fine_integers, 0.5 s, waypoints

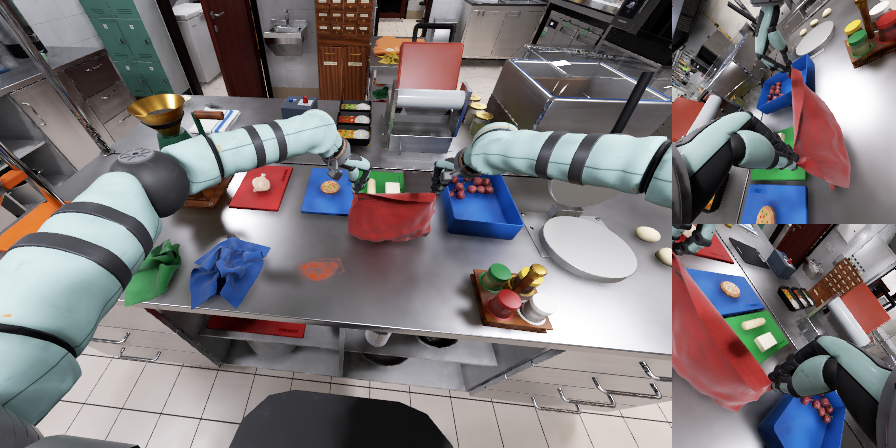R 617 -198 1061, 0 0 -100, 97 25 0, 0, tips 12 38 104, 21 41 105, 4 41 104. L 596 5 1065, 0 0 -100, -56 83 0, 0, tips 10 -34 106, 18 -37 104, 8 -44 108. Base. Head 6 46. Camera 90 7 1488, 67 7 -74, 10 -100 0
61721,-19790,106069,-19175,-24868,-51,0,1165,3761,10432,2072,4142,10536,391,4056,10399,59623,481,106507,9169,-30038,38,0,1002,-3446,10563,1757,-3676,10356,762,-4383,10812,0,0,0,982,7994

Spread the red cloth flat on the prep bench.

57477,-19973,101717,-19287,-24762,-64,0,1451,5395,9728,1633,3006,9997,412,3771,10261,55262,330,102067,9451,-29961,14,0,1419,-5764,9717,1636,-2999,10055,437,-3199,10204,-1,13,2,1002,7989
